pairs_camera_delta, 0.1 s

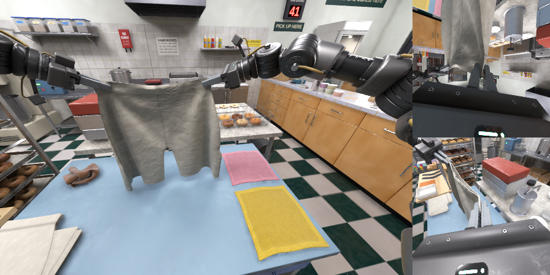R 0 -196 494, -90 14 42, 24 -65 72, 3. L -328 -166 445, 62 7 78, -63 -54 55, 9. Base. Head -12 32. Camera 1440, 0 -85 -52

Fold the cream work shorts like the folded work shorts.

R: position x=-22 y=-7 z=+14 rotation rx=+1.0 ry=+1.3 rz=+0.8 grip=-3 | L: position x=-23 y=-8 z=+14 rotation rx=+1.0 ry=-1.5 rz=-0.4 grip=-9 | base forward=+0 left=+0 turn_left=+0.0 | head pan=+0.1 tilt=+0.0
